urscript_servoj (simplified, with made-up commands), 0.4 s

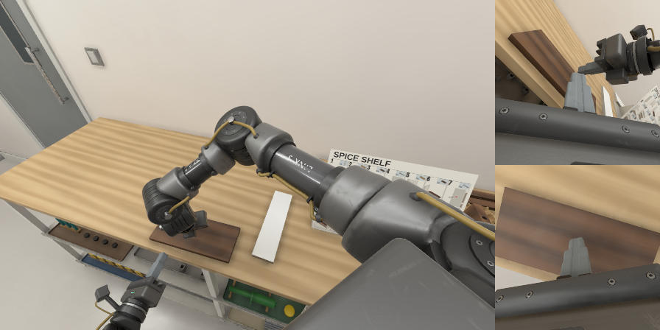R joints 87 -1 -121 89 -72 -25 20, 552 -90 62, 39 -20 -90, -32 -94 8, 0. L joints 43 31 -113 105 54 -17 -101, 482 32 89, 74 -67 -10, -47 -61 63, 0. Torso joints 855. Base. Head -31 42. Camera 122 -43 698, 64 -38 -67, -51 -86 0
right: servoj([1.5163, -0.0109, -2.1060, 1.5471, -1.2590, -0.4444, 0.3539])
right: rq_move(255)
left: servoj([0.7466, 0.5411, -1.9720, 1.8261, 0.9489, -0.3025, -1.7664])
left: rq_move(255)
set_torso([0.855])
set_base([0.000, 0.000, 0.0000])
set_head([-0.5393, 0.7318])

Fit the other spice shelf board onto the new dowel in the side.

right: servoj([1.5996, 0.0378, -2.1768, 1.7448, -1.2125, -0.4214, -0.1368])
right: rq_move(254)
left: servoj([0.8597, 0.7144, -1.9250, 1.9384, 0.7081, -0.2791, -1.0601])
set_torso([0.852])
set_base([0.000, 0.000, 0.0002])
set_head([-0.5405, 0.7317])
